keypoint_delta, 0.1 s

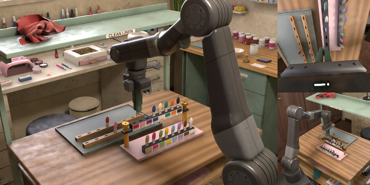R -20 555 1165, 0 100 0, 58 0 -81, 5. Base. Camera 706, -1 39 92, 100 3 0

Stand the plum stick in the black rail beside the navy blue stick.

R528499505504499497498499505 B500500500
